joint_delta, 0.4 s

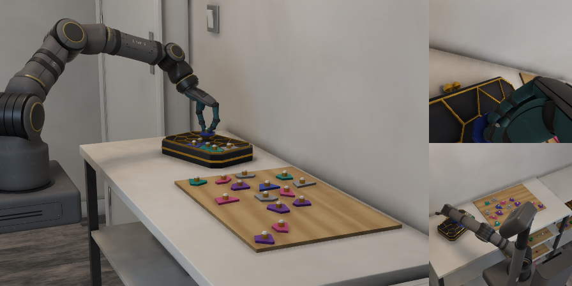R joints -53 51 -44 69 -3 58 76, 583 168 77, 0 0 -100, 65 -76 0, 6, tips 13 30 105, 18 47 105, 3 50 105. Torso joints 466. Base. Camera -118 -1612 513, 36 90 -24, 93 -38 -1

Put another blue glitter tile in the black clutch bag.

R498508506519499466496494t500507498i499497499m500497499 B500500500
